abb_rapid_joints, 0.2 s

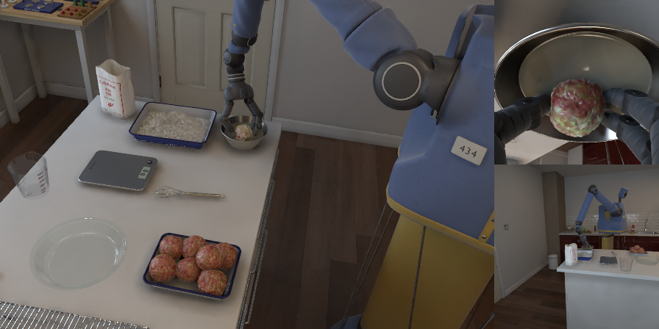R joints 16 122 -125 106 28 42 -63, -73 -770 956, 29 40 -87, -82 58 -1, 56, tips 0 -39 176, 15 40 178, -15 39 178. Torso joints 806. Base. Camera 1088 -60 1890, -67 -40 -62, -55 83 6
MoveAbsJ [16.4,122.3,-125.1,106.2,28.1,41.6,-62.8], vmax, fine, tool0;
g_MoveTo 56.0;
Set_thumb [0.0,-39.4,176.2];
Set_index [15.2,39.6,178.1];
Set_middle [-15.2,38.6,177.9];
Set_torso [805.8];
Set_base [0.0,0.0,0.0];

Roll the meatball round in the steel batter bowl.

MoveAbsJ [23.1,119.8,-130.8,100.4,34.0,52.2,-58.6], vmax, fine, tool0;
g_MoveTo 41.4;
Set_thumb [0.0,-35.1,175.4];
Set_index [15.2,36.6,177.5];
Set_middle [-15.2,36.1,177.3];
Set_torso [803.7];
